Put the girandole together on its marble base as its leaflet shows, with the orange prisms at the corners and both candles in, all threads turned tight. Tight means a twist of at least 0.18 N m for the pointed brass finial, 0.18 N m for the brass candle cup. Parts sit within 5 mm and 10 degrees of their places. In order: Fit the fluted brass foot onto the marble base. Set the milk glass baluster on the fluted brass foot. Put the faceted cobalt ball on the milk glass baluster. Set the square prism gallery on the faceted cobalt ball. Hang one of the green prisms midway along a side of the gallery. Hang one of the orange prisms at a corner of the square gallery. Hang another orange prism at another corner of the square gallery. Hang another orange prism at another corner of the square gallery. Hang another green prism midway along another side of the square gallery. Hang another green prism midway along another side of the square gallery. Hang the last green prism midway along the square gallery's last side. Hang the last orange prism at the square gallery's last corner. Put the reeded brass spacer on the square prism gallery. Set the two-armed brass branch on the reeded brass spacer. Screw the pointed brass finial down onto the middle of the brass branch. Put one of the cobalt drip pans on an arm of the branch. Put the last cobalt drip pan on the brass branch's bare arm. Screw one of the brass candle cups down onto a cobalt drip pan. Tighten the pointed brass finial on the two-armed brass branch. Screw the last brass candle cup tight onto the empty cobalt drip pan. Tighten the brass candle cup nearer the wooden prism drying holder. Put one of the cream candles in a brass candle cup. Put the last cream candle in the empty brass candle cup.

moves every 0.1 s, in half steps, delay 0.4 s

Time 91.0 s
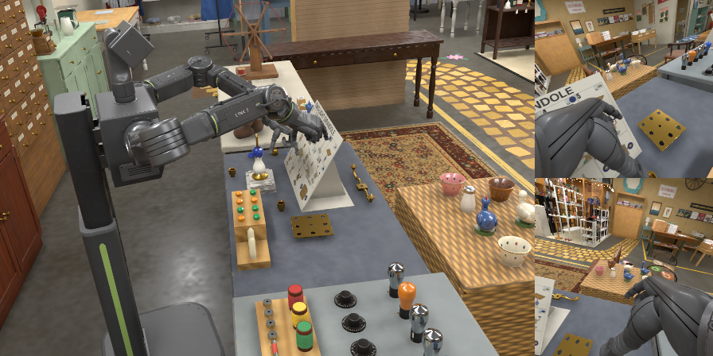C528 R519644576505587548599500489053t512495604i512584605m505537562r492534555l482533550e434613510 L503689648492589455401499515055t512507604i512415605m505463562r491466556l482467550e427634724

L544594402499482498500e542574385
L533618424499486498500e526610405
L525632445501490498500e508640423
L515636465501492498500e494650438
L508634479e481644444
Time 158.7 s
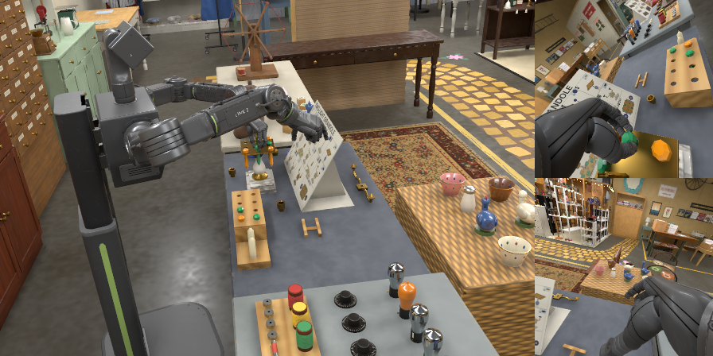C528 R519644576505587548599500489053t512495604i512584605m505537562r492534555l482533550e434614510 L477698688500600498423501564015t513476605i520450605m505448605r492465547l482465543e397656744

hold
Lt500493498i499503499m500505498r500499500
L498500499t499500500i500501500m500501500r500500499
Lt500501500i500499500m500499500r500501500
Lt500501500i500498500m500498500r500501500
Lt500501500i500497500m500497500
Lt500502500i500497500m500497500
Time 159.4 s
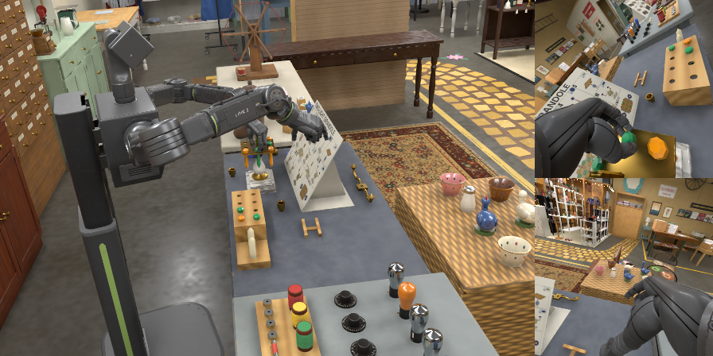C528 R519644576505587548599500489053t512495604i512584605m505537562r492534555l482533550e434614510 L477700688500600498423501564015t513476605i520450605m505447605r492465547l482465543e397657744

Lt500507500i500490500m500492500r500500502l500500502
Lt500505500r500500504l500501503
Lr500501504l501502503
Ll501501504
Lr500500502
Lr500500502l500500503
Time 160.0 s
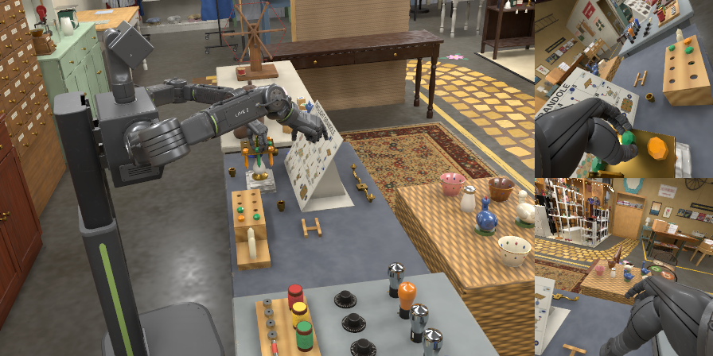C528 R519644576505587548599500489053t512495604i512584605m505537562r492534555l482533550e434614510 L477700688500600498423501564022t512479605i520446606m506444606r492466547l482465543e397657744

hold
L498498501r500500502
L498486501l500500501
L498466499r500500502
L494456479
L487462446
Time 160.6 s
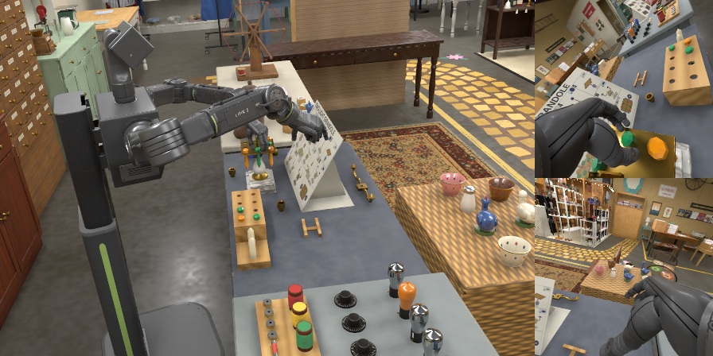C528 R519644576505587548599500489053t512495604i512584605m505537562r492534555l482533550e434614510 L477700688500600498423501564034t512484605i520438606m506437606r492466553l482467549e397657744

L479480410
L474500384
L472516371
L470522364500500500500
L468524363e577522446
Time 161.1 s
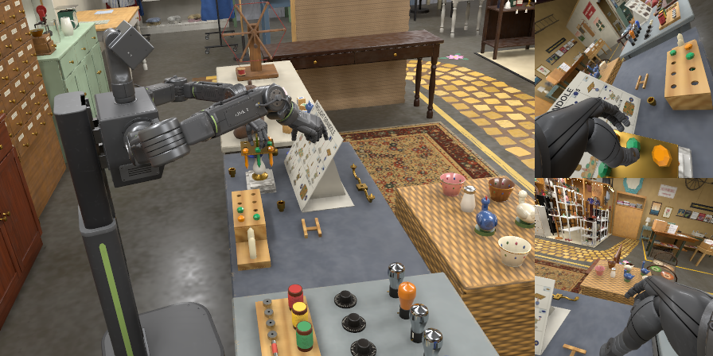C528 R519644576505587548599500489053t512495604i512584605m505537562r492534555l482533550e434614510 L476695685500600498423501564034t512484605i520438606m506437606r492466555l482467550e398655744

L468524361
L468526361
L468526361500500500500
L468526361
L468524363e574532397
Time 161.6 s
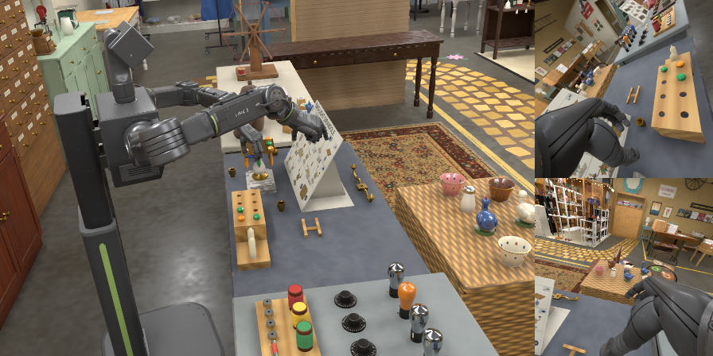C528 R519644576505587548599500489053t512495604i512584605m505537562r492534555l482533550e434613510 L472697660500600499423500564034t512484605i520438606m506437606r492466555l482467550e411659737

L468524368e573508394
L471522374501500498500e568494397
L476526399e555482414
L482532434e534488441
L489532467e515496469
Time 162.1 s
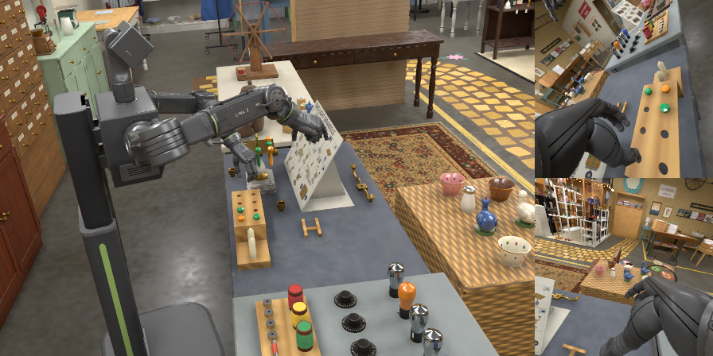C528 R519644576505587548599500489053t512495604i512584605m505537562r492534555l482533550e434613510 L467702635499600500423500563034t512484605i520438606m506437606r492466555l482467550e427665720

L493522488
hold
hold
hold
hold
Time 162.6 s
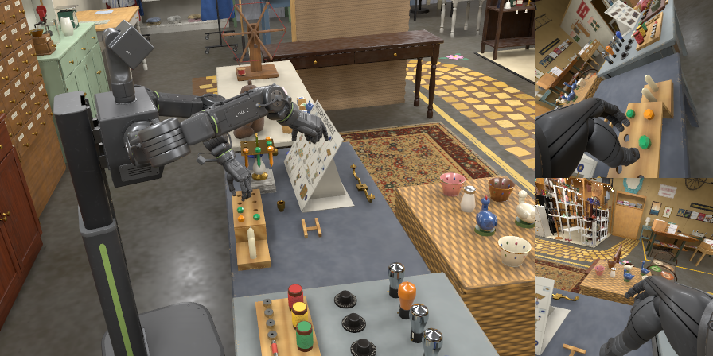C528 R519645576505587548599500489053t512495604i512584605m505537562r492534555l482533550e434613510 L462708614500600501423500563034t512484605i520438606m506437606r492466555l482467550e437664704

L498520501
L498542501500502500500
L498554501
L496552499
L496536499
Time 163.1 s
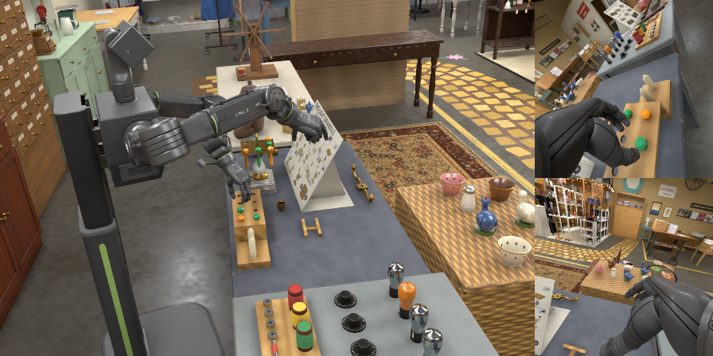C528 R519644576505587548599500489053t512495604i512584605m505537562r492534555l482533550e434613510 L462710613500600500423500563034t512484605i520438606m506437606r492466555l482467550e437664704

L496520499
hold
L498502501
hold
hold
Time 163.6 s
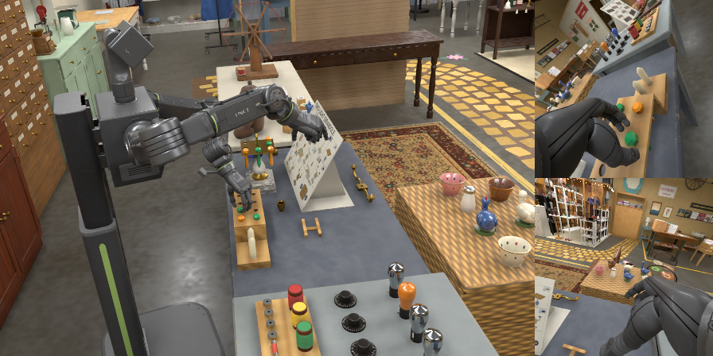C528 R519644576505587548599500489053t512495604i512584605m505537562r492534555l482533550e434613510 L462718613500600500423500564034t512484605i520438606m506437606r492466555l482467550e435669703

Lt500494500i500506500m500506500
hold
Lt500494500i500506500m500506500
Lt500495500i500506500m500506500
Lt500495500i500506500m500506500
Lt500495500i500506500m500506500
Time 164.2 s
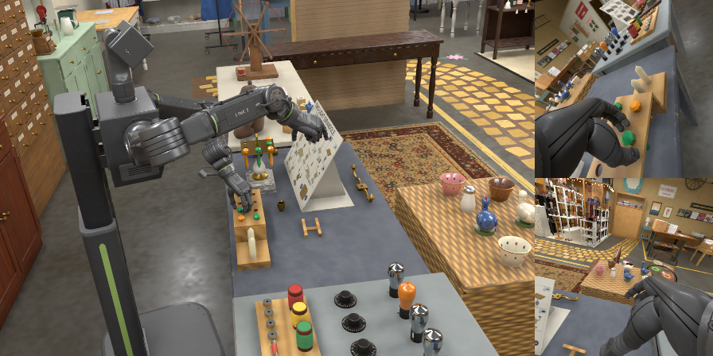C528 R519644576505587548599500489053t512495604i512584605m505537562r492534555l482533550e434613510 L462720613500600500423500564031t512483605i520439606m506439606r492466555l482467550e435670703

Lt500497499i500502499m500502499
Lt501491497i499503498m499504497r500500499l500500499
Lt501485495i499505497m499506496r500500497l500500498
Lt502483495i499507498m499508497l501500498
L498486501t501487496i499506499m500507498l501500498
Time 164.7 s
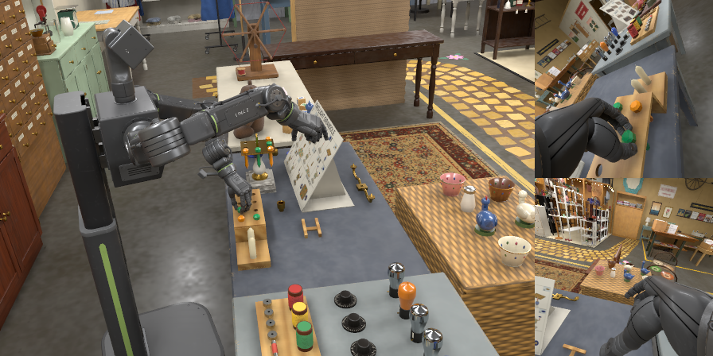C528 R519644576505587548599500489053t512495604i512584605m505537562r492534555l482533550e434613510 L462720613500600500423500564017t512477605i520447606m506446606r492466555l482467550e435670703

L498466501t501489497i499505499m500506498r500500498l501500498
L498438501r500500498
L498412501r500500498l500500498e518444503
L498394501r500500498l500500498e520430502
L498384499e523404499
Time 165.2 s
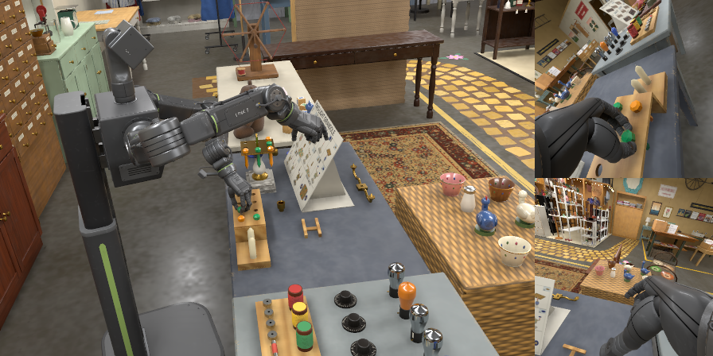C528 R519644576505587548599500489053t512495604i512584605m505537562r492534555l482533550e434613510 L462720613500600500423500564015t513475604i520448605m505446605r492466553l482467548e435670703

L498376499t501488496i499506498m500507497r500500498l500500498e521376498
Re500500500 L496370501t501486496i499507498m500508497e515364500
L496364507t501485496r500499498l500499499e503370505
L499362518l500499499e487368515
L502372542e472392540
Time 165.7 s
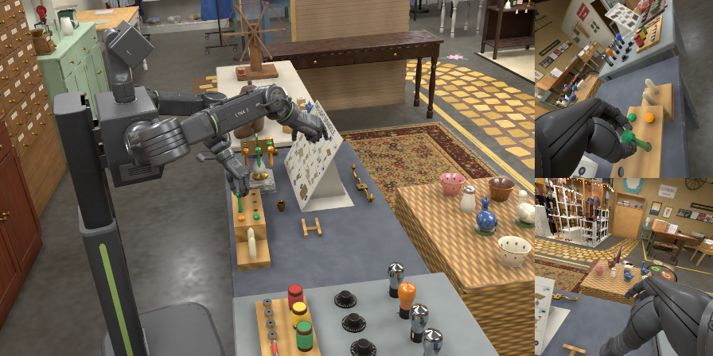C528 R519644576505587548599500489053t512495604i512584605m505537562r492534555l482533550e434613510 L462703613500600500423500564015t513475604i520448605m505446606r492467550l482467545e438659704

L507392575t502485495r499499499l500499499e453420565
L512420608
L516444630
L517462641
L517478645m499509496r500498500
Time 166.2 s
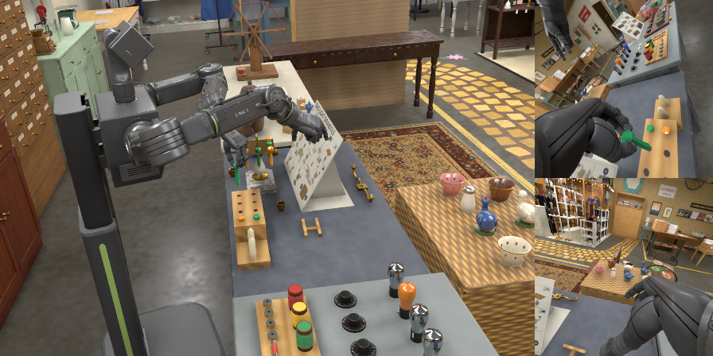C528 R519644576505587548599500489053t512495604i512584605m505537562r492534555l482533550e434613510 L462677615500600500423500564015t512475605i520448605m506446606r492466548l482466543e438633706

L517488647
L518494649e408526585
L518498649e406526576
L518500651e407526566
L516500649e413520553
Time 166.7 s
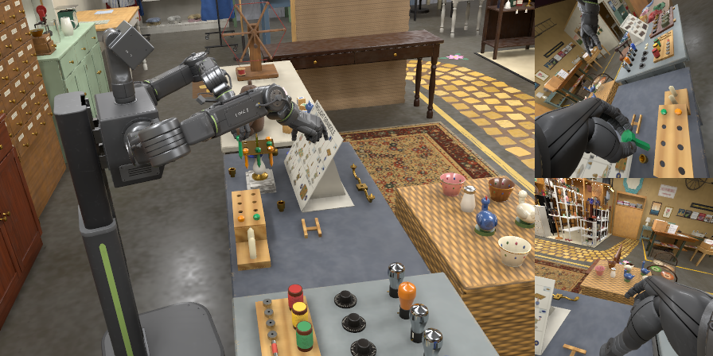C528 R519644576505587548599500489053t512495604i512584605m505537562r492534555l482533550e434613510 L466665639500600500423501564015t512475604i521448605m505446606r491465547l482465543e424630726

L518500649
L517500647
L517500647
L517504647
L516516644
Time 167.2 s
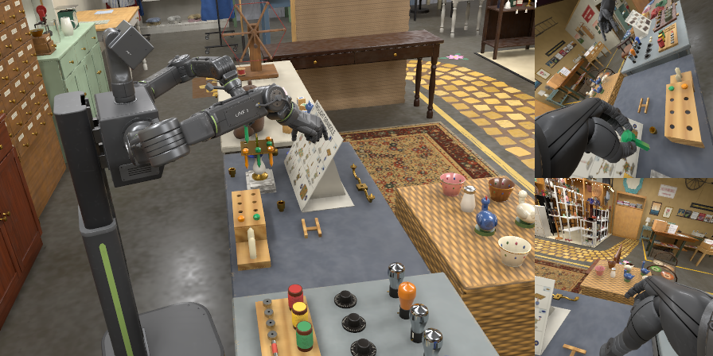C528 R519644576505587548599500489053t512495604i512584605m505537562r492534555l482533550e434613510 L469664668500600500423500564015t512475604i520448605m505447605r492463547l482465543e406635741

L514536627
L510564599
L507576567
L503574538i498508497
L499554518
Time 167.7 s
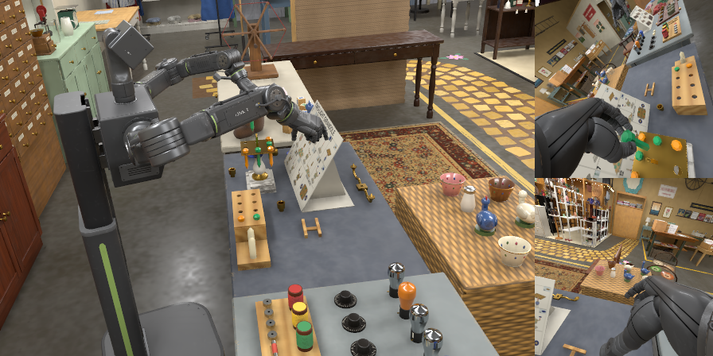C528 R519644576505587548599500489053t512495604i512584605m505537562r492534555l482533550e434613510 L473665697500600499423500564015t512475604i520448605m505447605r492463547l482465543e393639747

L498532506t501487496i498506498m500507497
Lt501489497i499505499m501506498
hold
L498500499500498500500m500506498
hold
